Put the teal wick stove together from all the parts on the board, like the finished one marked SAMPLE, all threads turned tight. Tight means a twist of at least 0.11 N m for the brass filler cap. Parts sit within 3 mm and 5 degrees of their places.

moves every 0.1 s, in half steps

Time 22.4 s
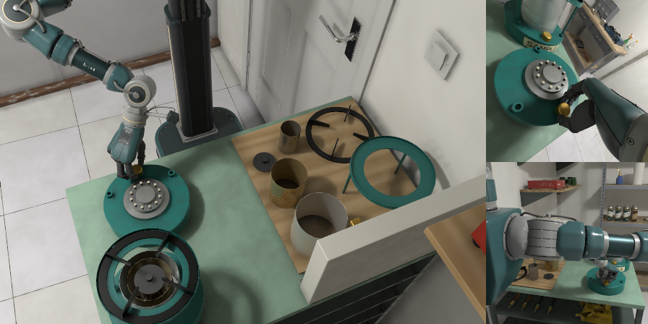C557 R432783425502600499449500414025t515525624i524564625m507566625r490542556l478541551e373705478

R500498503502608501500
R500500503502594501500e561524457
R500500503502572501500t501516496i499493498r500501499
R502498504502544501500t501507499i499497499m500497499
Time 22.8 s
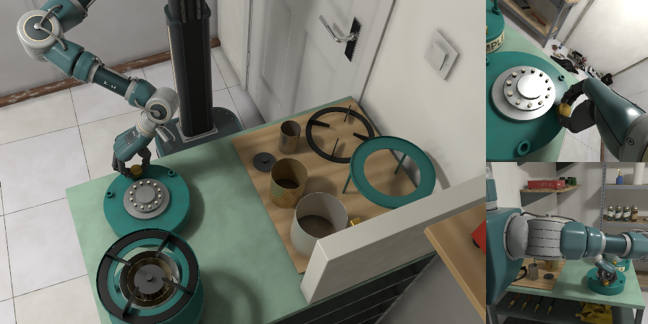C557 R431783424501600498407500463025t515525624i524564625m507566625r490542556l478541551e384709469

R502498504502520501500t501500500i500501500m500501500r500499500
Rt501499500i500501500r500499501
Rt500498500i500501500m500501500
R500500503t500498500i500502500m500502500
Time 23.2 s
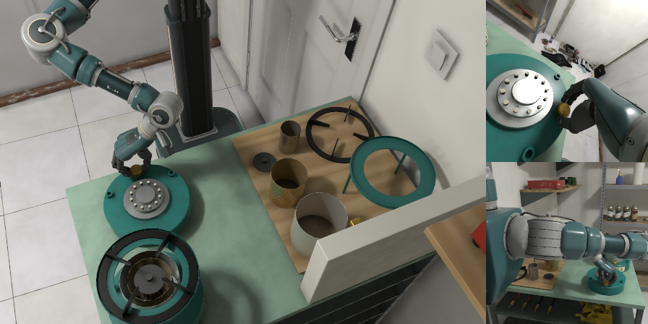C557 R431783425500600499404500471030t515522624i524566625m507568625r490542557l478541551e386710468

Rt500496500i500504500m500504500
Rt500495500i500509500m500506500r500498503l500499501
Rt500497500m500505500r500499506l500498505
Rt500499500i499504500l500499504
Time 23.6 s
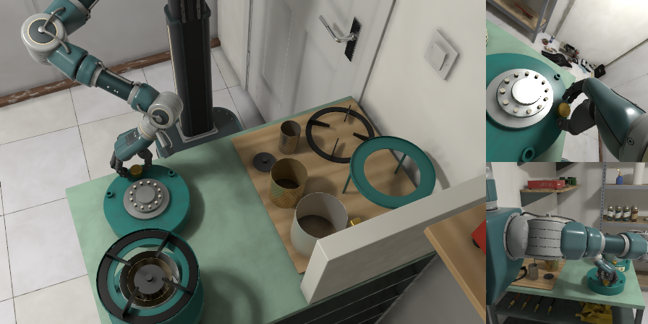C557 R431783425500600499404500471041t515518624i524575625m507574625r490540561l478540554e386710468

Rr500500503
R503496503500484500500r500500502l501500502
R503492503500464500500r500500502
R500490503498436499500r500500502l500500502
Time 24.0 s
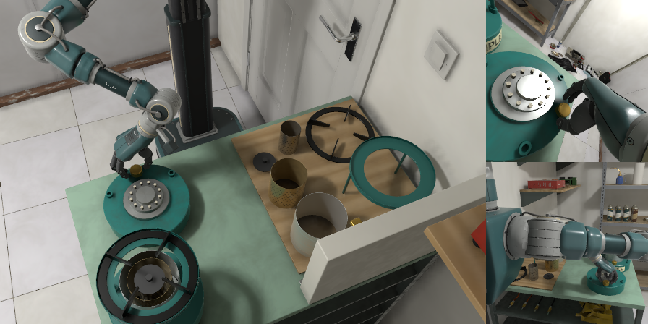C557 R432782425500600499410500456041t515518624i523574625m507574625r490540564l479539557e384709469

R500492503498412499500r500500502l500500502
R500494503500396500500r500500502e433466551
R502496504500390500500l500500502
R503496503500390500500
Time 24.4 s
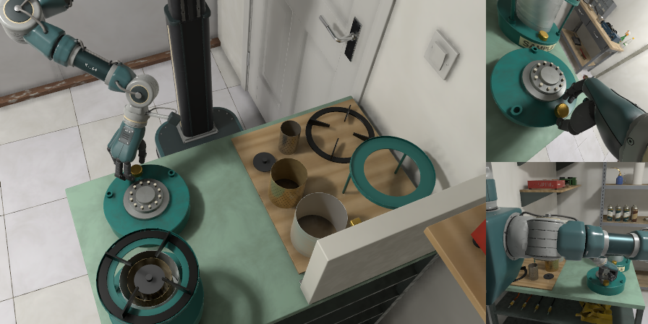C557 R431782425500600500462500408041t515518624i523574625m507574625r490540566l478539559e372704478

R502500504500392500500
R503498503500398497500
R502498504500404497500
R500498503500414497500
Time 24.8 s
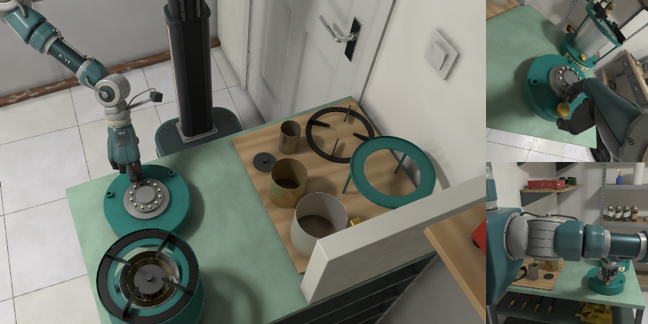C557 R432782425500600501530501405041t515518624i523574625m507574625r490540566l478540559e362699489

R500498503500428497500
R502498501500440497500
R502498501498444499500
R502498501500446500500
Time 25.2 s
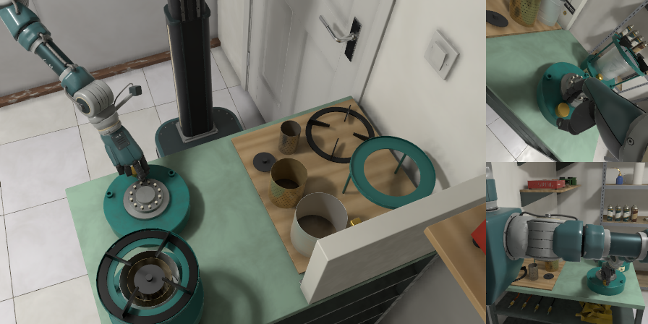C557 R432782425500600501567500426041t515518624i523574625m507574625r490540566l478540559e360697492

R502500501500446500500
R503498503500446500500
R502498504498446499500
R502498504501440498500
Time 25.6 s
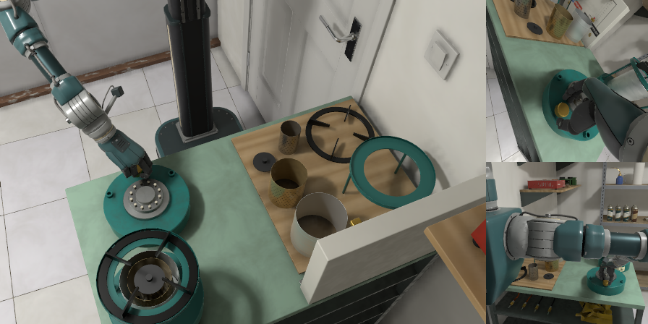C557 R431782425500600500590500456041t515518624i523574625m507574625r490540566l478540559e362698490

R502498504501426498500
R505498504500412497500
R503498505500400497500
R502498504498394499500e557524440
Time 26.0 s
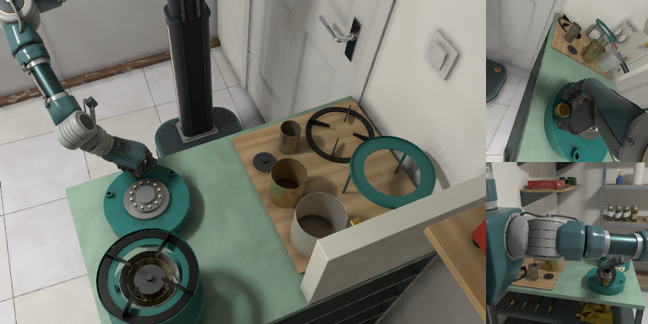C557 R432782425500600501599499517041t515518624i523574625m507574625r490540566l478540559e368702482

R500498503500392500500
R500498503500392500500e573518436
R499500504500390500500
R497498503499390502500e576508446
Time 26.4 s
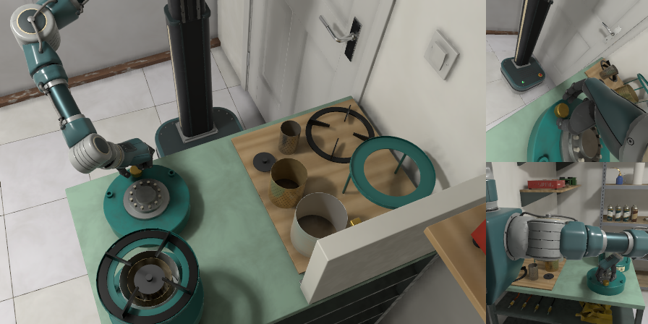C557 R432782425501600500560499580041t515518624i523574625m507574625r490540566l478540559e381706470

R497498503499390502500e576498448
R499498502499390502500
R499498502500390503500e558492467
R499500502500394503500
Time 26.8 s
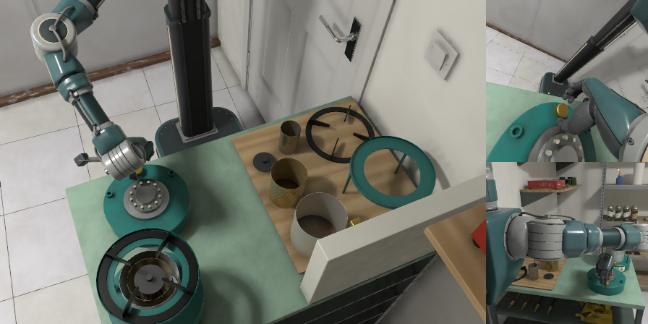C557 R432782425501600501488499599041t515518624i523574625m507574625r490540566l478540559e394705462

R500498500499410502500
R499498502499432502500
R499498502499462502500
R499498502499484502500
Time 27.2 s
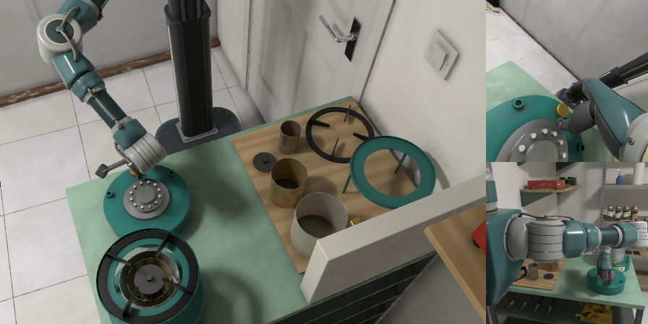C557 R431782425501600501450500586041t515518624i523574625m507574625r490540566l478540559e398704460

hold
hold
R504502501499502502500t500502500i500498500m500498500
R506506499497504503500t500504500
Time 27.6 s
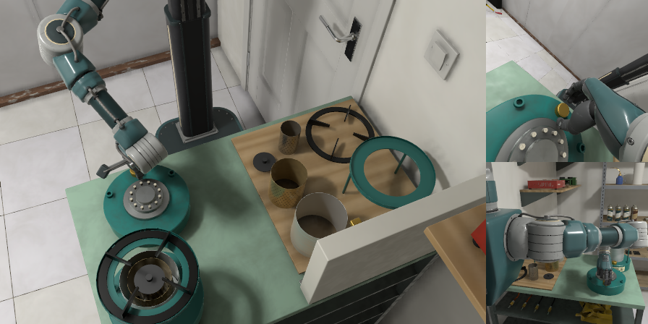C557 R432782425500600500450500586039t515519624i523573625m507573625r490540566l478540559e398704460

R504508501t501509499i500496499m499496499r500500498l501500499
Rt500504500i500497500m500497500r499500500l501499500
R500502503t500504500i500496500m500496500
Ri500497501m500496501r500500501l500500501
Rt500503500i500495500m500496500
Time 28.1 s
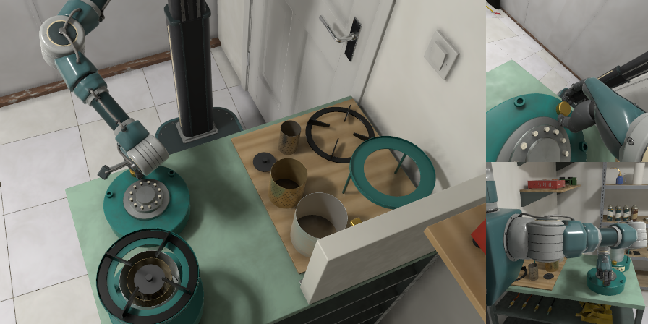C557 R432783425499600500451500587029t515525624i523569626m506569626r490540566l479539560e399704460

Ri500499499m500499499
Rt500509498i500496499m500497498r500500498l500500498
Rt501516496i499494498m500494498r500500497
Ri499492498m500493497r500500497l501500497
R500498503500502500500t502516496i499491498m500491498r500500497e503494500
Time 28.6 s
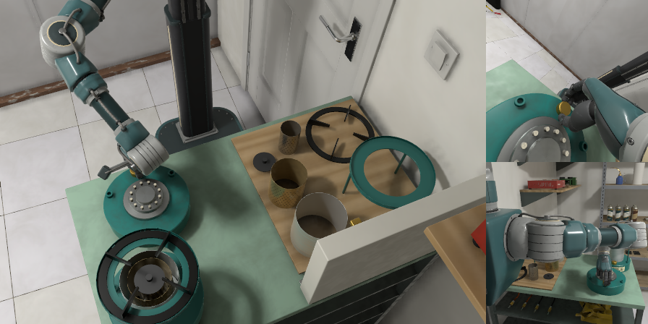C557 R432783424499600500451500587026t515527624i524568625m506568625r490540563l479539557e399705460

R500498503500520500500r500500497l501501497e503498500
R500498503500544500500r500500497
R500500503498574499500r500500497l500500498
R500500503497594500500r500501497l500500498
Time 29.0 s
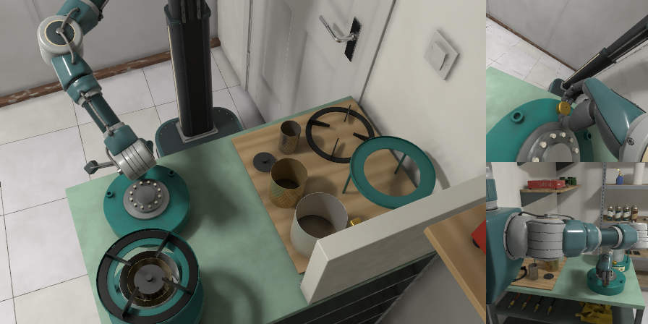C557 R432783424499600500485500599026t515527624i524568625m507568625r490540560l479540554e398705461

R499500504497606500500e457506521
R499500504498608499500m499492497r500501498l500501498
R502500504498608499500
R502500504498608499500e429494548
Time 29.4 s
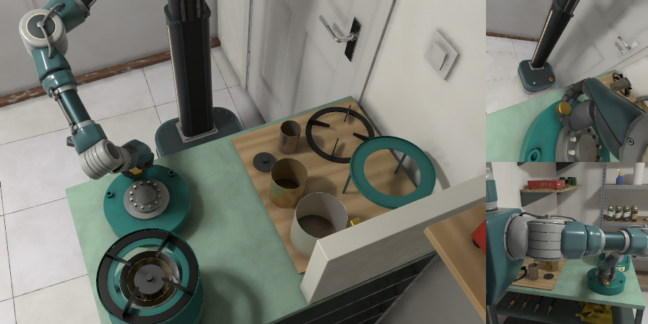C557 R431783425499600500557501582025t516527624i524567625m506567625r490541557l478541552e387706467

R502498504498608499500r499501499l500501499
R502500504498608499500
R502500504497608500500
R502500504497606500500r500501499
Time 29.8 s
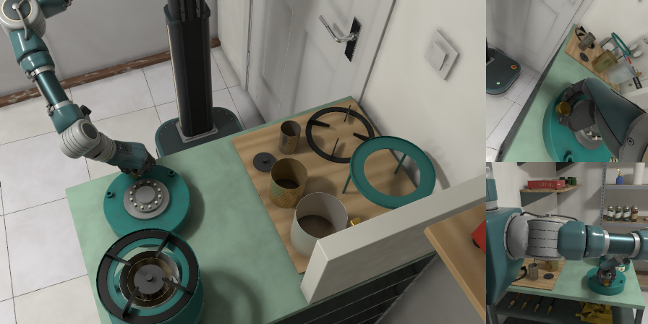C557 R431783425499600499598501520025t516527624i524567625m506567625r490542556l478542551e372703478

R502500504498600499500
R500500503498592499500
R500500503497580500500
R502500501499568502500
